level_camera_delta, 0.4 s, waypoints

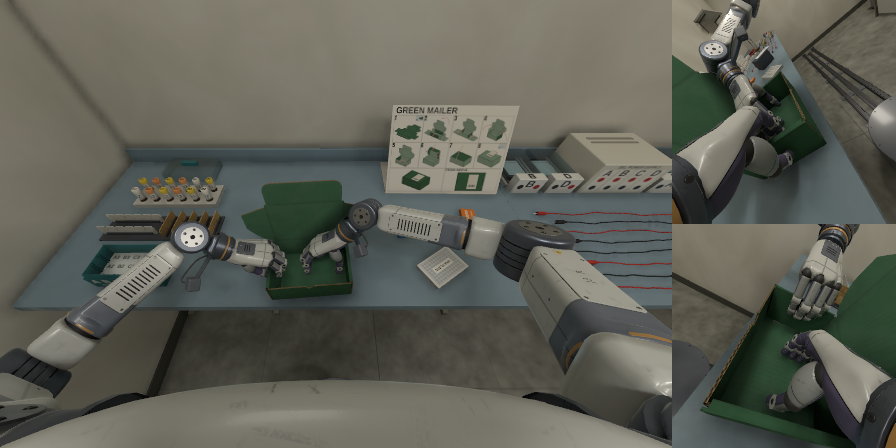R -37 617 316, -3 97 -22, -100 -3 2, 69, tips 14 5 125, 21 89 125, 4 89 125, -12 90 121, -27 91 109. L -175 591 290, 21 98 2, -98 21 -7, 11, tips 15 -36 123, 20 -62 124, 4 -63 123, -13 -63 121, -28 -64 109. Base. Head 0 52. Camera 636, 0 79 62, 100 0 0

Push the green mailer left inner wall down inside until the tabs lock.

R504515496498499497498t501502501i500500500m499499502r500500500l500501500 L501500502500500500489t504478491i500516494m500503499r500501499l500500500 B500500500 E499500
